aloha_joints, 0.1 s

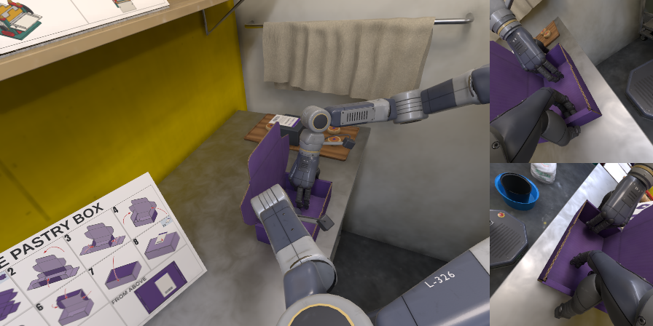R joints 33 54 -77 79 67 -80 -48, 478 -107 31, 0 -28 -96, 5 96 -28, 90, tips 15 -5 125, 24 99 126, 6 100 125, -10 40 66, -22 39 60. L joints 38 76 -107 84 97 -48 -44, 466 90 30, 0 14 -99, -13 98 14, 14, tips 14 -28 124, 22 -57 123, 6 -58 122, -10 -44 56, -21 -41 51. Torso joints 637. Base. Camera 294 493 640, 45 -65 -61, -87 -49 -12
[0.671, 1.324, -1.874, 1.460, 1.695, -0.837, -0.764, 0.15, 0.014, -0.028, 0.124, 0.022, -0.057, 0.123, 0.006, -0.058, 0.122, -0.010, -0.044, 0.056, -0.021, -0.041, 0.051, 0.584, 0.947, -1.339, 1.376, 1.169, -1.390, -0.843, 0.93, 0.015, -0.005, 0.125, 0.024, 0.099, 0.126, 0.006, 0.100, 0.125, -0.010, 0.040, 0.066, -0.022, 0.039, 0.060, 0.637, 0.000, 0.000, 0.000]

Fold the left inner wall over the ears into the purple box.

[0.683, 1.307, -1.873, 1.447, 1.706, -0.837, -0.786, 0.00, 0.016, -0.046, 0.120, 0.022, -0.057, 0.123, 0.006, -0.058, 0.122, -0.010, -0.043, 0.056, -0.022, -0.041, 0.052, 0.563, 0.949, -1.348, 1.352, 1.155, -1.394, -0.836, 1.00, 0.015, -0.005, 0.124, 0.024, 0.101, 0.125, 0.006, 0.114, 0.125, -0.010, 0.040, 0.065, -0.022, 0.039, 0.059, 0.635, 0.000, 0.000, 0.000]
